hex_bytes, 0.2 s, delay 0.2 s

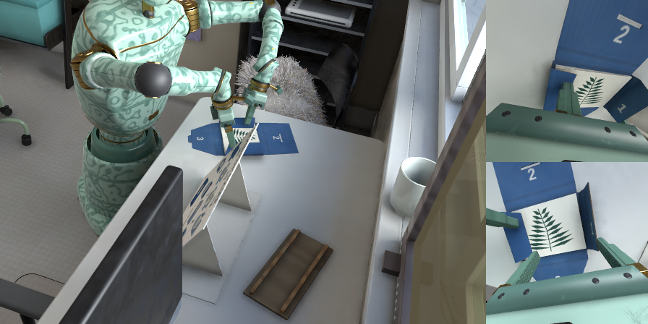R 43 995 1307, 24 97 8, 14 5 -99, 110. L 105 1034 1433, -22 93 -28, 19 -25 -95, 0. Base. Camera 1065, 6 65 76, 100 -9 0

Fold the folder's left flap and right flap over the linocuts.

7DF72D885800800800000800800800800800800FCE800800800
